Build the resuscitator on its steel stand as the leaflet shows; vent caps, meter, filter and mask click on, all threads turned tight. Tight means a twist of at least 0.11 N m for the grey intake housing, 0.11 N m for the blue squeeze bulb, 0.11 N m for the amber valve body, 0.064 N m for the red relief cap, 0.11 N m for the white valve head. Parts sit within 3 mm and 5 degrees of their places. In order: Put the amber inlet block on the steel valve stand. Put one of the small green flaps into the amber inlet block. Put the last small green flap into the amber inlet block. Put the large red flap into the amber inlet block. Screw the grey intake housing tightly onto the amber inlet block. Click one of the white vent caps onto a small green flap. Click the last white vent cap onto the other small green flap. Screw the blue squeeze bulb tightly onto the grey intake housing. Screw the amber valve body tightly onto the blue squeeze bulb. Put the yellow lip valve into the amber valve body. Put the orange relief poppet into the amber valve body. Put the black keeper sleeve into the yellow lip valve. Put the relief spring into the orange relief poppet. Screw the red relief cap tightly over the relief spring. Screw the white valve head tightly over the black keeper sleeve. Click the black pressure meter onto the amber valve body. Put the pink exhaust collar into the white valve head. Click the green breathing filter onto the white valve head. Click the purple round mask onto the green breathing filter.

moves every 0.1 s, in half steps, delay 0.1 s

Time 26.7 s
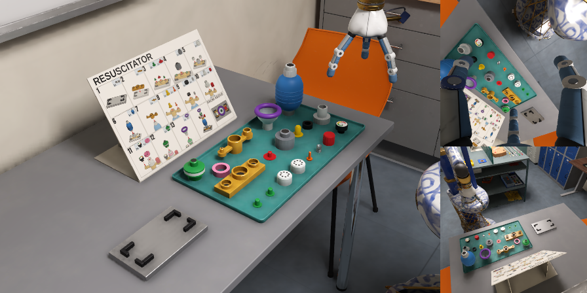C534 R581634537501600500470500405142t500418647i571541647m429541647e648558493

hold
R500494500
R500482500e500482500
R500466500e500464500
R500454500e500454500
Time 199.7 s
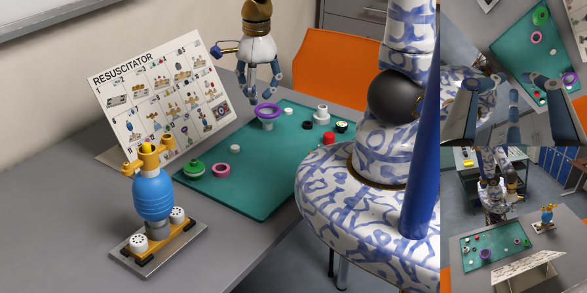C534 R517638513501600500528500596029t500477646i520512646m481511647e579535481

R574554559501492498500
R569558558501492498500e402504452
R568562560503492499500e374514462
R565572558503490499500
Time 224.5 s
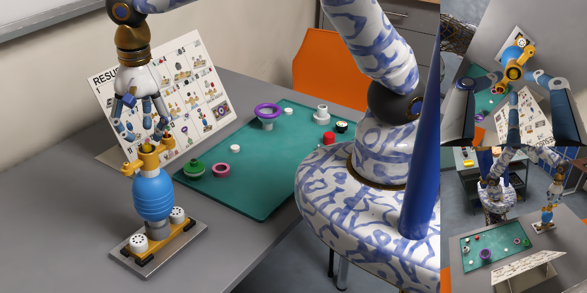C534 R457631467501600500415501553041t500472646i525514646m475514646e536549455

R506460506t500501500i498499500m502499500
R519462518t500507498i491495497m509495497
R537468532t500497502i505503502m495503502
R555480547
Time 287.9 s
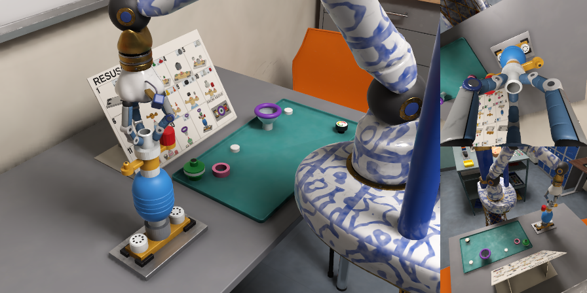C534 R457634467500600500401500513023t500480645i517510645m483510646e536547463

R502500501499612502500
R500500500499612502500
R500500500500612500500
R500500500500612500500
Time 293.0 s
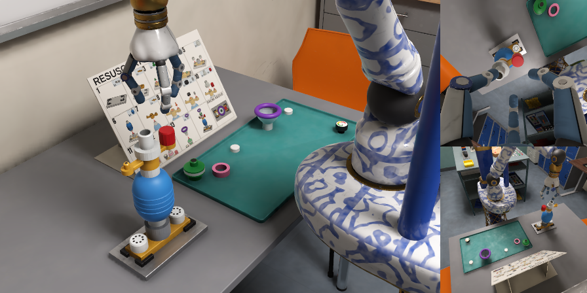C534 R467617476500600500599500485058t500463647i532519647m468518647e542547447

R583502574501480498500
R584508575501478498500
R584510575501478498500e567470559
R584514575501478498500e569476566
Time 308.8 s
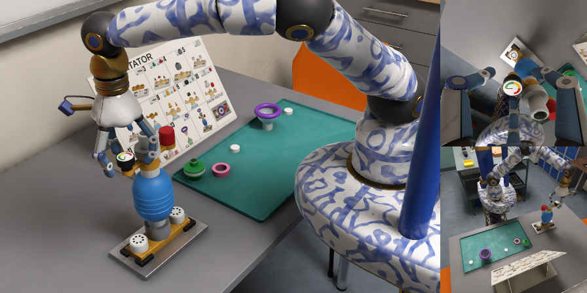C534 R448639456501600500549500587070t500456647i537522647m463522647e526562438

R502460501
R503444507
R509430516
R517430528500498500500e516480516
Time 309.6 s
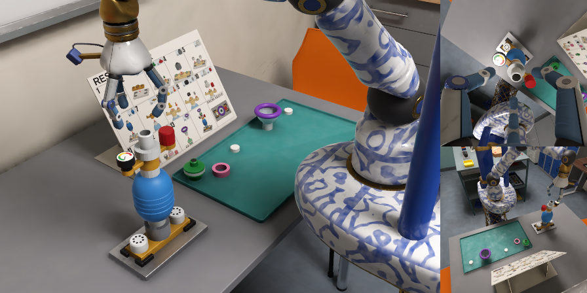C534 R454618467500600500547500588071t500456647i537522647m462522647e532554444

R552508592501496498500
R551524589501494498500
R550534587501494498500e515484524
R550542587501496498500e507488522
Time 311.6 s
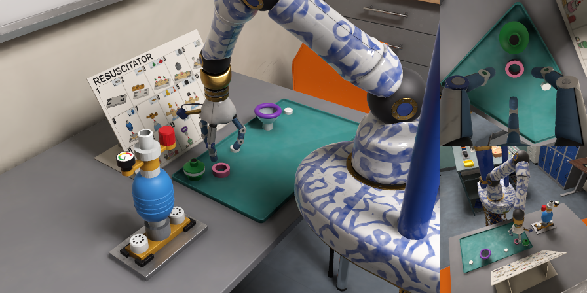C534 R493687531501600500532500595071t500456647i537522647m462522647e516564479

R501542503
R502526501
R500516500
R500508500
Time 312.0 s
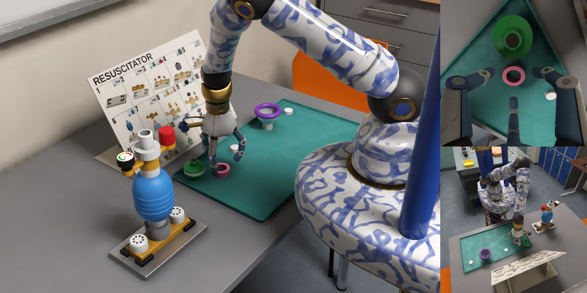C534 R494695532501600500532500595071t500456647i537522647m462522647e512570483

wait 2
R501500498
hold
R500502500t500505500i496497500m504497500
R500508500
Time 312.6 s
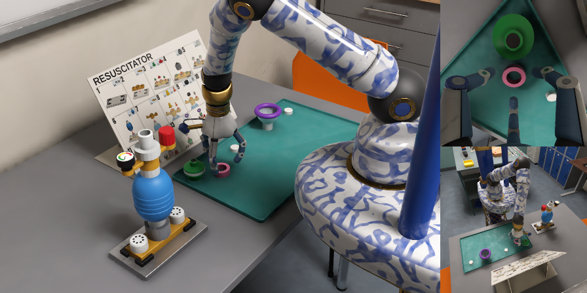C534 R494696532501600500532500595070t500456647i537522647m463522647e512570483

R500514500t500506500i496498500m504497500
R500520500t500506500i495498500m505498500
R501520503t500506500i495498500m505498500
R501518503t500506500i495497500m505498500
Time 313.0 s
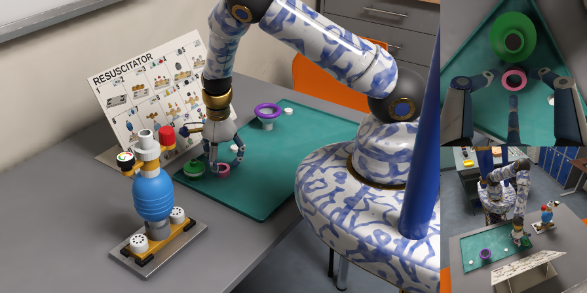C534 R494699532501600500532500595057t500464647i532519647m468518647e511572484

R500512500501500503500t500506500i495497500m505497500
Rt500506500i496497500m505497500
Rt500506500i495497500m505497500
Rt500506500i495497500m505497500
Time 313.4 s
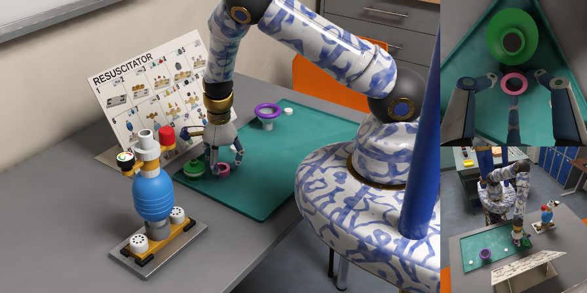C534 R494702532500600500532500595045t500471647i527516647m473516647e510573486

Rt500507497i492495497m508495497
Rt500518492i478487489m522487489
Rt500527485i466480478m534480478
Rt500529484i464479476m536479476
Ri465480477
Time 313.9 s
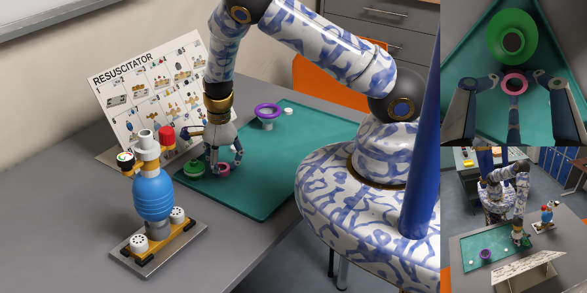C534 R494702532500600500532500595040t500474646i525514646m475515646e511573486

R500496500m534478477
R500488500t500527486
R500474500
R501460498
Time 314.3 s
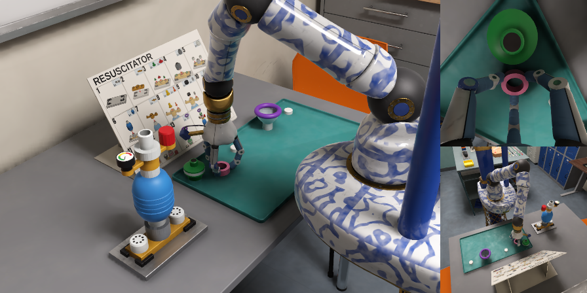C534 R493700532500600500532500595039t500475646i525515646m475515646e511572486

R499442497
R497424493
R493410488498498499500e532456456
R491402482499496497500
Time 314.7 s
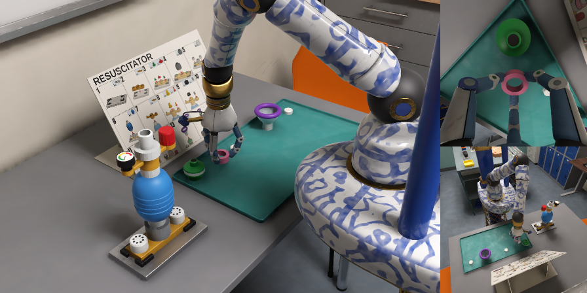C534 R493688531500600500532500595039t500475646i525515646m475515646e516565481

R486398474499494497500
R482398466500494500500
R478402461500494500500
R475406454
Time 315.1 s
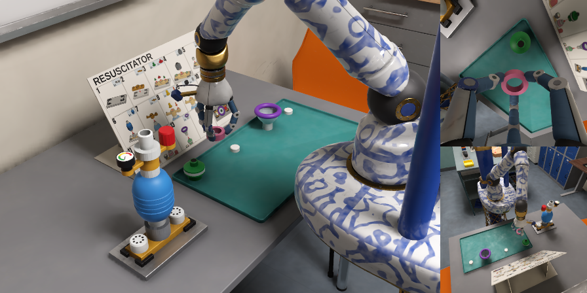C534 R490667526500600500528500596039t500475646i525515646m475515646e525555471

R471408450499494497500
R468412443498494499500
R466418439498494499500e536480468
R462420434500494500500
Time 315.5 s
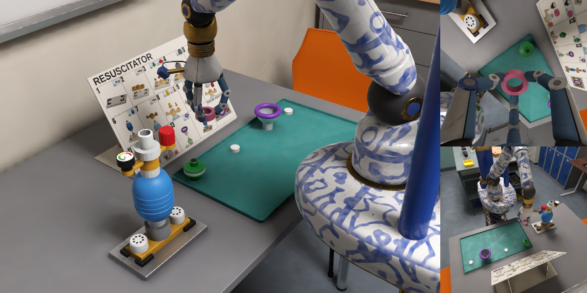C534 R484648516500600500525500597039t500475646i525515646m475515646e535547464

R461426428500494500500
R459432425498494499500
R456436422498494499500i464480476m535478476
R455442420498494499500
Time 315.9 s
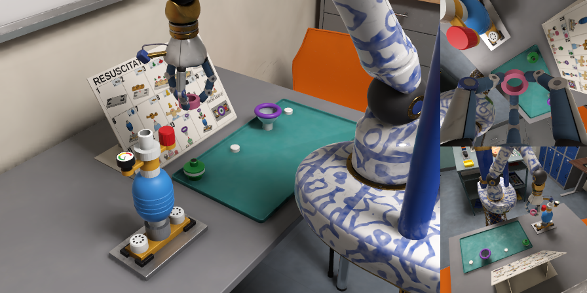C534 R476632501500600500521500598039t500475646i525515646m475515646e541545458

R455450417500494500500
R454458414500494500500
R454468414e481518468
R456482418498496499500e476522467
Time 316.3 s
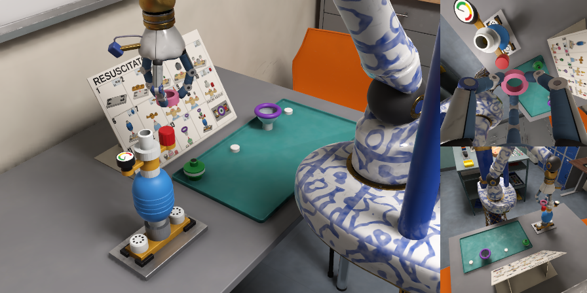C534 R466621484501600501516499599039t500475646i525515646m475515646e541546454

R465500431e479520474
R472514448e482518481
R482524466499498502500e488514485
R489528483
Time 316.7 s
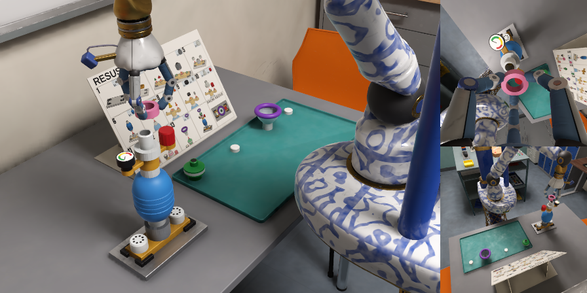C534 R458620469501600500514499599039t500475646i525515646m475515646e536550448

R496524495
R500516500
R502508501
R502504501
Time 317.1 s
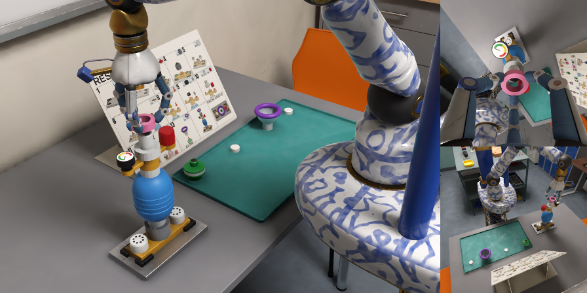C534 R457625466501600500514500599039t500475646i525515646m475515646e535552446

hold
hold
hold
hold
R506502499498500513500
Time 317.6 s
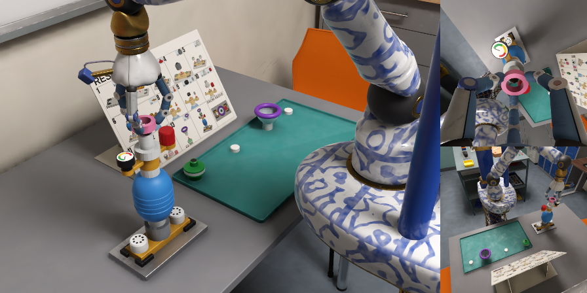C534 R457626467501600500514500599039t500475646i525515646m475515646e535552446

R513506499499500526500
R517506499497500529500
R510510499498500525500
R503510499500500514500
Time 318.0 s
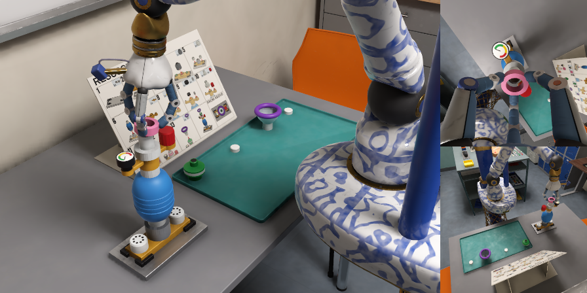C534 R459627466484599499514504599039t500475646i525515646m475515646e544546448

R498506499
R493504500501500496500
R490502501501500491500
R490502501501500481500
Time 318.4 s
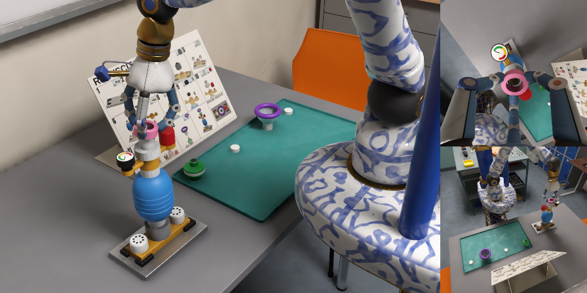C534 R458628466482598499513503599039t500475646i525515646m475515646e547545448

R493502500501500474500
R494506501501500477500
R498508499502500482500
R500506500
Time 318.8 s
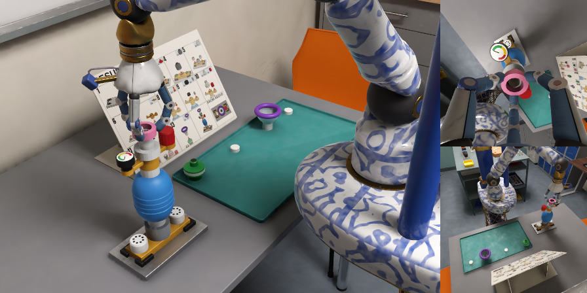C534 R457629466498600500514500599039t500475646i525515646m475515646e537550446

R500506500499500497500
hold
hold
R500500500t500526487m536479476
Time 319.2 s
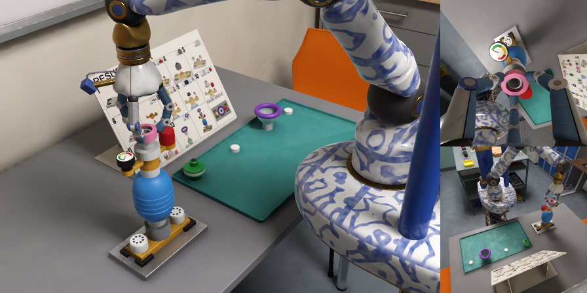C534 R457630466501600500514500599039t500475646i525515646m475515646e534552446

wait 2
R500504500
R500510500
R500518500
R500522500
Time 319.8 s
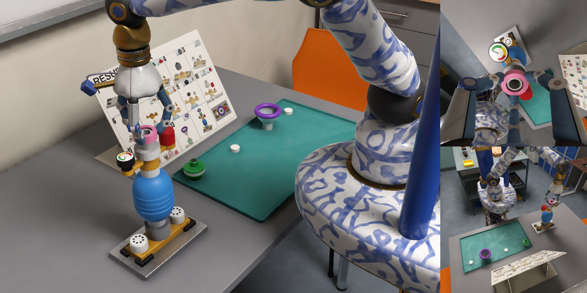C534 R457632466501600500514500599039t500475646i525515646m475515646e534552445

R502520501
R502514501
hold
hold
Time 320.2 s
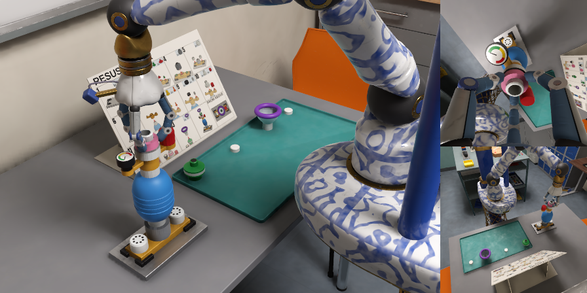C534 R457636466501600500514500599039t500475646i525515646m475515646e534553445

R500500500
hold
Rt500520491i471484484m528483484
Rt500507497i489494496m510494496
Rt500499500i500500501m500500501
Rt500499500i501501500m499501500
Rt500499500i501501500m499501500
Rt500499499i501501499m499501499
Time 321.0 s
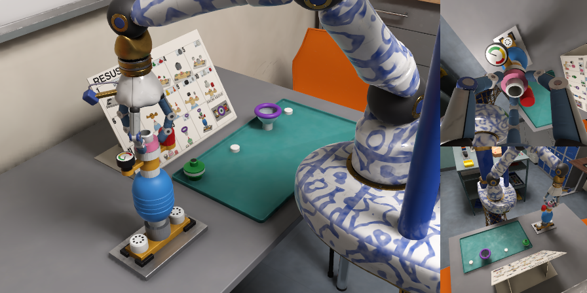C534 R457636466501600500514500599044t500472646i527516647m473516647e533553445

Rt500494500i504502500m496502500
Rt500490501i507504500m493504500
Rt500492501i505503500m495502500
Ri503501500
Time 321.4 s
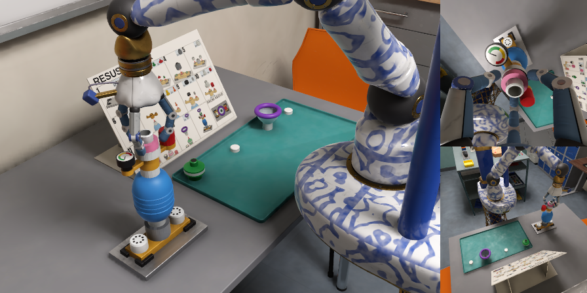C534 R457636466501600500514500599056t500464647i531519647m469519647e533553445

R500498500
R500492500
R500486500
R502478501
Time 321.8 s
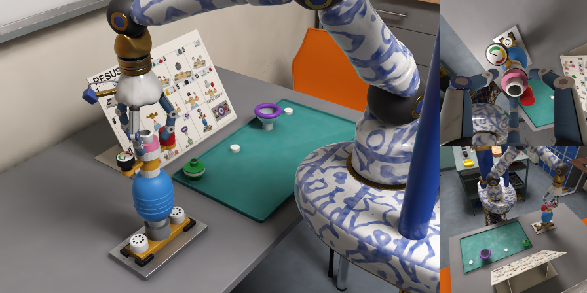C534 R457635466501600500514500599060t500462647i533519647m467519647e534553445

R502472501
R500474500
R500482500
R500492500
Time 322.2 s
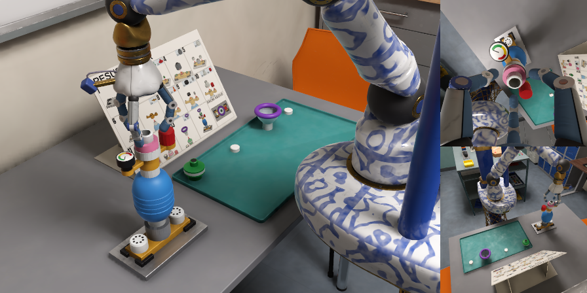C534 R457630466500600500514500599060t500462647i533519647m467519647e535552446

hold
hold
R500492500t500503500i498499500m502498500
R500482500t500505500i496497500m504497500
R501470503t500505500
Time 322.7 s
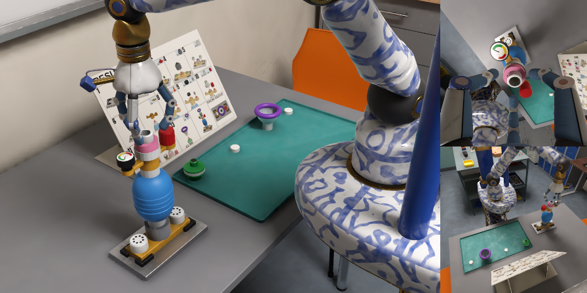C534 R457629466501600500514500599059t500463647i533519647m467519647e535552446

R503460507t500505500i496497500m504498500e503496502
R507460519500498500500t500503499i496498499m503498499
R511472534500496500500t500512496i485491494m515491494
R515486556500494500500t500502499i497499499m502499499
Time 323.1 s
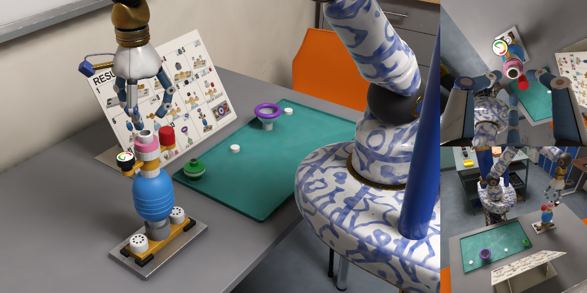C534 R458621468500600500513500599047t500469646i528516646m472516646e536550447

R520502574500492500500t500510497i488493496m512493496
R524520586500490500500t500495502i506504503m494504503
R527534593501488498500t500495502
R527544593501488498500
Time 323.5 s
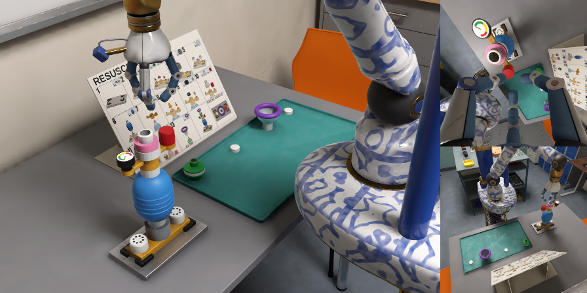C534 R462622482500600500508500600028t500477644i518510644m481511644e537548453

R525552589500488500500
R524558586502488501500
R522564582502488501500e473514523
R522570575501490498500
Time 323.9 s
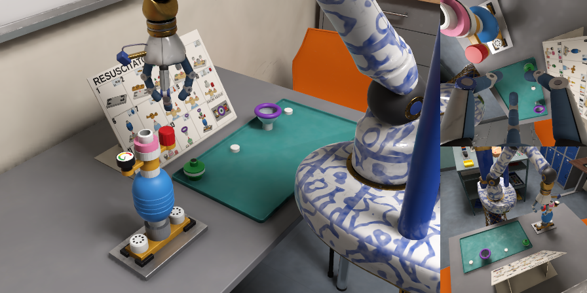C534 R468633502501600499498501600044t500470646i526515646m474515646e534548460

R520578571501490498500
R519584565502488501500
R518588560502488501500
R515590549502488501500
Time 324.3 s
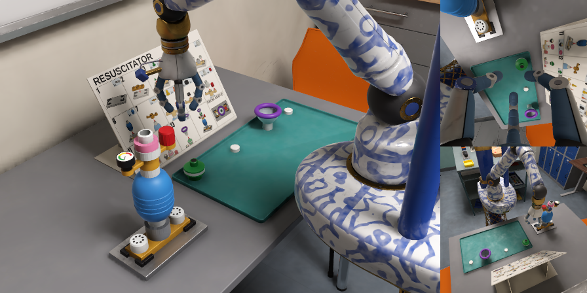C534 R472649517501600500490501600044t500470646i526515646m474515646e527553466

R513594542502488501500
R509594533502490501500
R506590523500494500500
R504578515500496500500e468538519
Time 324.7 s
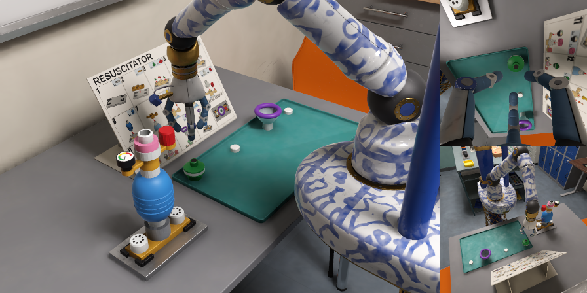C534 R475669526501600500482500598044t500470646i526515646m474515646e519561474

R503562509e475532512
R501546503
R499532502
R500520500
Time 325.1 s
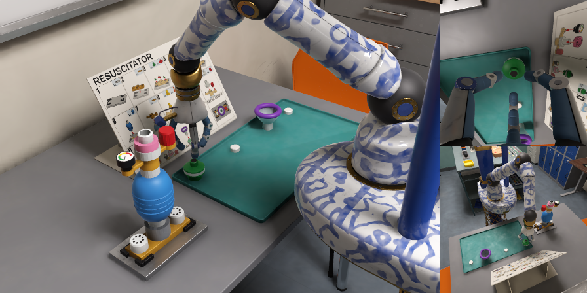C534 R476683528502600500480501598044t500470646i526515646m474515646e513568478

R500512500
hold
hold
hold
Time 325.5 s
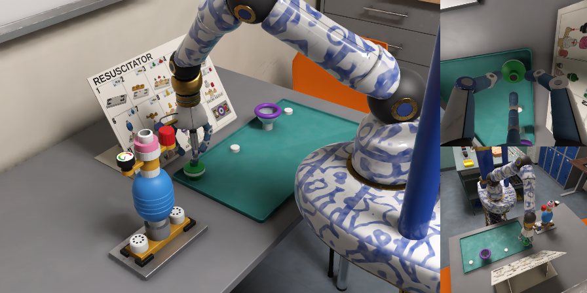C534 R476687528502600500480500598044t500470646i526515646m474515646e512570479

R500504500499500502500t500502500i498499500m502499500
R500512500t500504500i496498500m504498500
R500520500t500505500
R500522500t500504500i496498500m504498500
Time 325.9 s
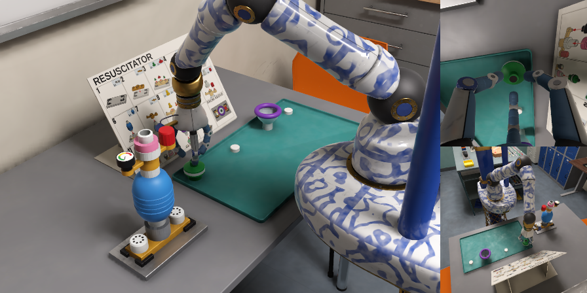C534 R476688528501600499480501598039t500473646i524514646m476514646e511570479

R500520500t500504500i496498500m504498500
R500516500t500504500i496498500m504498500
R500508500t500504500i496498500m504498500
Rt500504500i496497500m504497500
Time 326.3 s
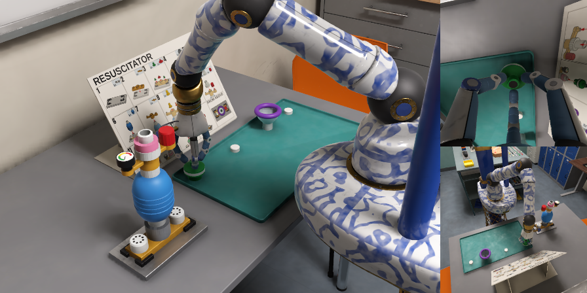C534 R476692528501600499480501598029t500478646i519512646m480512646e510573480

Rt500504500i496497500m504497500
Rt500504500i496497500m504497500
Rt500504500i496498500m504498500
Rt500499500i496498500m501500500
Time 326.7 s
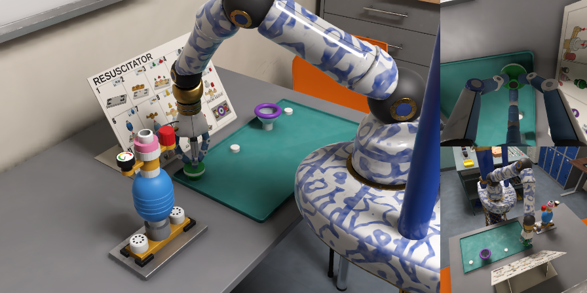C534 R476692528501600499480501598019t500482647i515509647m484509647e510573480

Rt500504498i495497497m506497497
Rt500511494i486492491m515491491
Rt500514493i484491489m517490489
R500492500i484491491m516491491
R500482500
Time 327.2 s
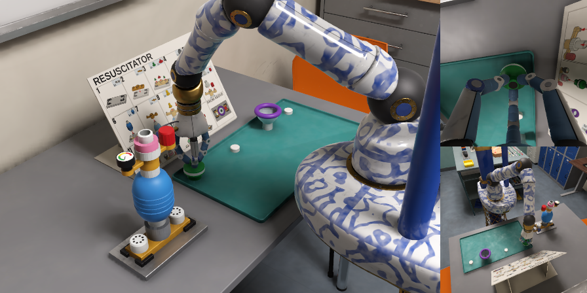C534 R476692528501600499480501598016t500483646i513508646m486508646e510573480

R501464498
R501448498
R499430494500498500500
R498414489500494500500
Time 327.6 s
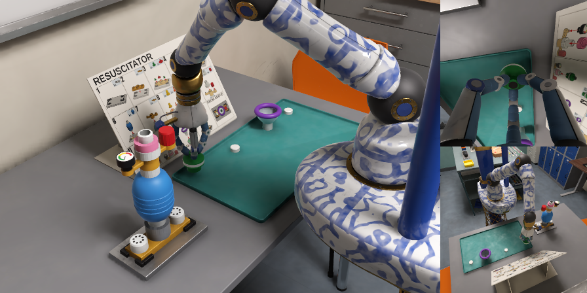C534 R476684528500600500480501598016t500484646i514508646m486508646e512569479

R496404481500492500500t500513494i484491490m517490490e537454470
R493398474500492500500t500515492i481489488m519489488e539456466
R490396464500490500500t500517491i479488486m521488486
R489400459498488499500t500518491i478488486m522487486
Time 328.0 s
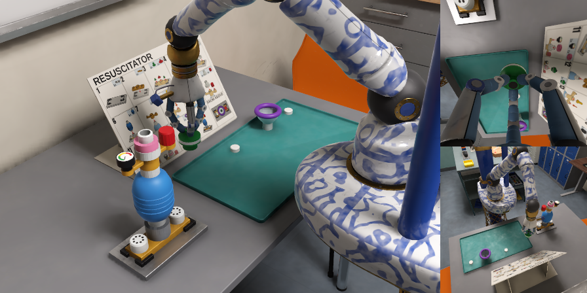C534 R474663523500600500474500597016t500484646i513508646m486508646e521559473

R486404452498488499500
R482408447501488498500
R482410440501488498500
R481414435498488499500
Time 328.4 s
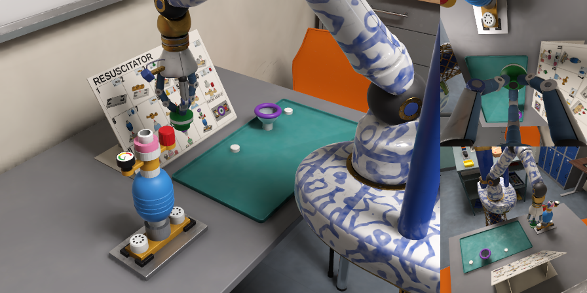C534 R471642513500600500466500594016t500484646i513508646m486508646e531550467

R479418431498488499500
R478422428500488500500
R479428423500488500500e518492476
R477432420498488499500
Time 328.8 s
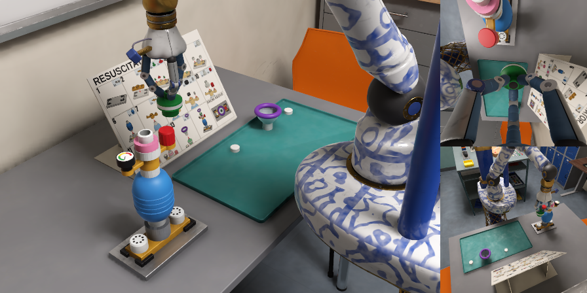C534 R466625498500600500457500591016t500484646i513508646m486508646e538546463

R474438413498488499500
R475446411498488499500
R477460415500490500500
R479476423500492500500
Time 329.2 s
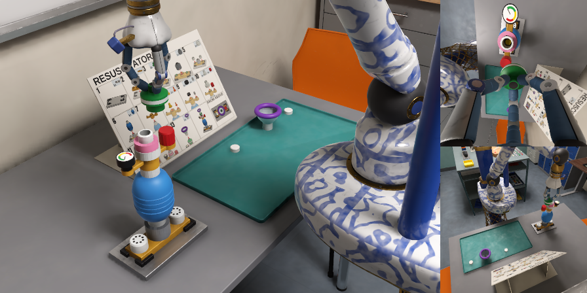C534 R461612479501600500450500586016t500484646i513508646m486508646e540546458

R480494436
R485510454497496501500i479487486
R492520473
R498524489
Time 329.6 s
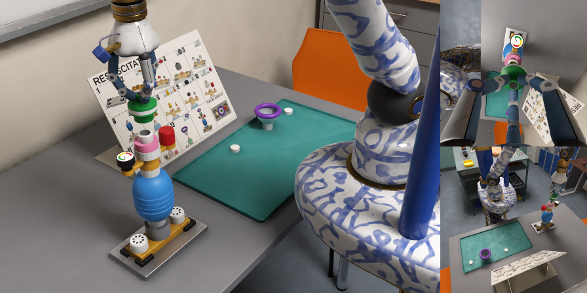C534 R457612467500600500446500584016t500484646i513508646m486508646e538547454

R499520497
R500514500
hold
hold
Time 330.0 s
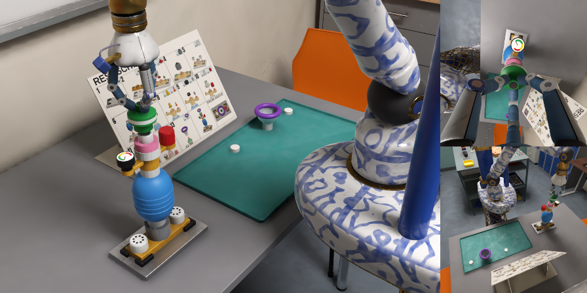C534 R457616466500600499446501584016t500484646i513508646m486508646e538548453

hold
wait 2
R509502501501500513500
R519506503501500524500
R525508502498500528500
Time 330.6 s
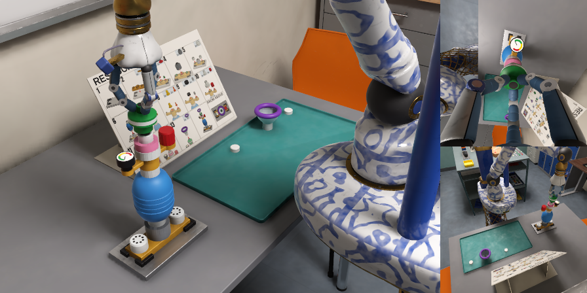C534 R458617466494600500446497584016t500484646i513508646m486508646e540546454

R519510501498500525500
R507510500500500514500
R500506500
R491504499499500497500
